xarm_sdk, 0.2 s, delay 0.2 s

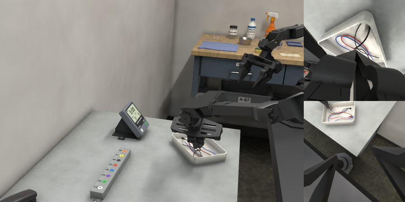R 297 -267 1031, 39 42 -82, 75 -66 2, 66. L 427 23 901, -13 -55 -82, 98 -17 -4, 0. Camera 350 1075 1440, 21 -91 -36, -97 -24 4
right.set_servo_cartesian([297.1, -266.6, 1030.5, 178.8, -34.6, 49.3])
right.set_gripper_position(850)
left.set_servo_cartesian([427.4, 23.1, 900.7, -177.1, 34.4, 81.5])
left.set_gripper_position(0)

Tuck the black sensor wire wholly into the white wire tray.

right.set_servo_cartesian([297.0, -266.5, 1030.5, 178.7, -34.6, 49.4])
left.set_servo_cartesian([441.8, 11.6, 892.2, -180.4, 33.3, 86.1])
